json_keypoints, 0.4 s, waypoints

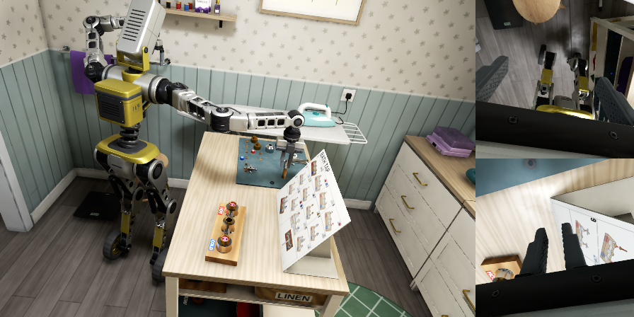R 49 -754 166, -6 -2 -100, 31 -95 0, 19. L 378 143 358, 0 0 -100, 0 -100 0, 110. Base. Camera -1055 -896 852, 81 26 -53, 37 -92 11
{"right": {"points": [55.8, -751.4, 286.2, 42.8, -735.3, 166.4, 55.0, -772.3, 166.4]}, "left": {"points": [378.3, 142.8, 477.6, 378.4, 77.8, 357.6, 378.3, 207.8, 357.6]}, "base": [0.0, 0.0, 0.000]}

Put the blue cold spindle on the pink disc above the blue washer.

{"right": {"points": [125.6, -762.2, 284.3, 141.6, -744.5, 165.1, 137.9, -783.3, 165.2]}, "left": {"points": [378.2, 143.1, 478.0, 378.3, 78.1, 358.0, 378.3, 208.1, 358.0]}}
